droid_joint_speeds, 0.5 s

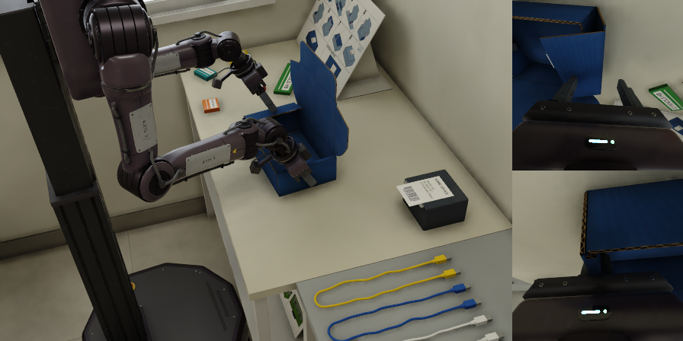R joints -7 7 -26 88 16 -52 13, 467 -117 26, 48 0 -88, 1 100 0, 9. L joints -14 -7 3 106 -19 -66 11, 459 156 108, 42 -19 -89, 8 98 -18, 76. Torso joints 858. Base. Camera -5 -1249 1099, 21 74 -64, 94 -34 -8

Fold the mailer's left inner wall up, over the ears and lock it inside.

[0.00, 0.00, 0.00, 0.00, 0.00, 0.00, 0.00, 0.93, 0.04, 0.21, -0.45, -0.14, 0.45, 0.12, 0.07, 0.56, 0.001, 0.000, 0.000, 0.000]
